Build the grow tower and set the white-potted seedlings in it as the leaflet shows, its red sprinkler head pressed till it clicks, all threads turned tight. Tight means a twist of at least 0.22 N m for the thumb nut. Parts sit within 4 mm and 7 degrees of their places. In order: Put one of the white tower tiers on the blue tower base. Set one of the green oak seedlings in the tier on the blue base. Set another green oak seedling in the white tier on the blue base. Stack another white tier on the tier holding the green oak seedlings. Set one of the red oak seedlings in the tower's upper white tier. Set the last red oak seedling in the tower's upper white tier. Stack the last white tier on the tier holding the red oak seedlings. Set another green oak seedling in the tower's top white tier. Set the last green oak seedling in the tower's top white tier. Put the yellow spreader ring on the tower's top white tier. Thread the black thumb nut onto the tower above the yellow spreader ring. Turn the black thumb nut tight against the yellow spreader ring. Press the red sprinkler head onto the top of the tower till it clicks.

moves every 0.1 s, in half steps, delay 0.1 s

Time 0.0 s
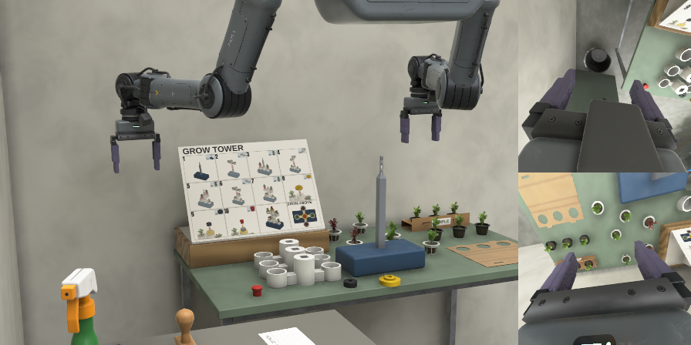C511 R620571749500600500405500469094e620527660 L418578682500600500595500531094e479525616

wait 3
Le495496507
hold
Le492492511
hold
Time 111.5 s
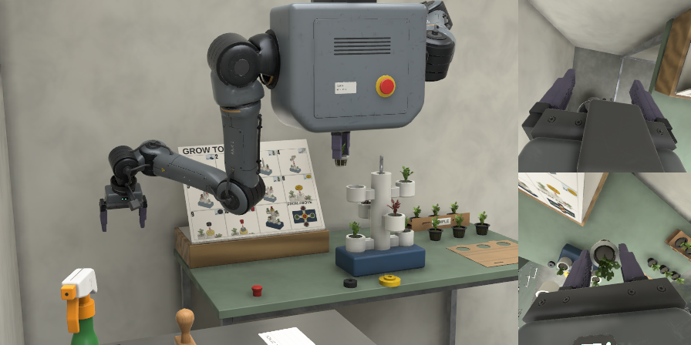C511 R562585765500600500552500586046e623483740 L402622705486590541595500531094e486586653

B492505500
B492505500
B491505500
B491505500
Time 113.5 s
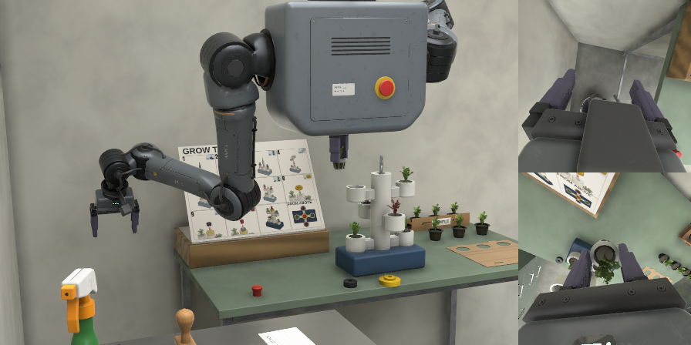C511 R559585751500600500551500586046e620483726 L399622691486590541595500531094e484586639

B491505499
B491505500
B491505500
B492505500
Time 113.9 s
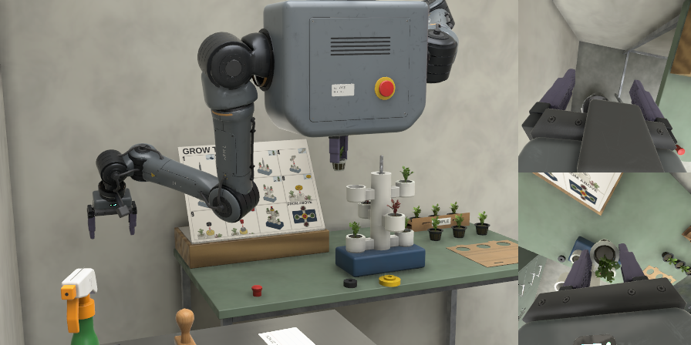C511 R558585747500600500551500586046e620483722 L398622687486590541595500531094e483586634

B493504500
B493504500
B494503500
B495503500
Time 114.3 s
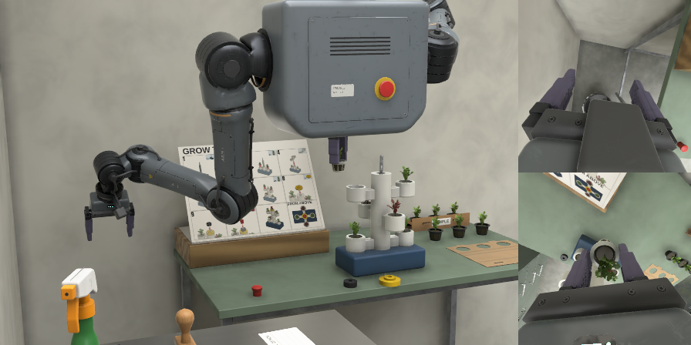C511 R557585743500600500551500586046e619483718 L398622683486590541595500531094e482586631

B496502500
hold
hold
B499501500
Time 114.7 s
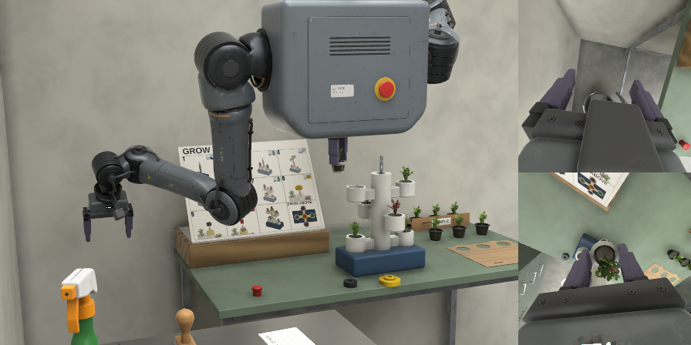C511 R557585741500600500551500586046e619483716 L397622681486590541595500531094e482586629

B498502500
B497502500
B495502500
B494503500
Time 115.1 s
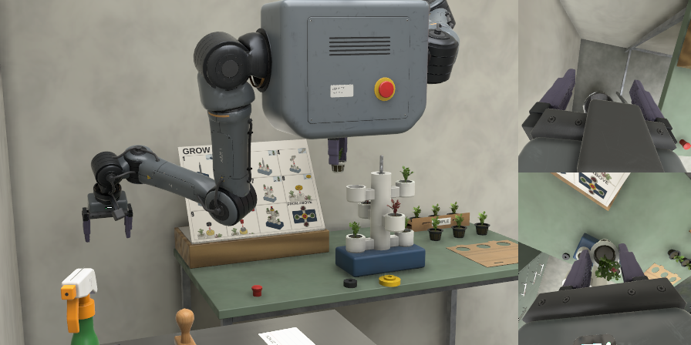C511 R557585740500600500551500586046e618483715 L397622680486590541595500531094e481586628

B493504500
B492504501
B492505501
B492505500
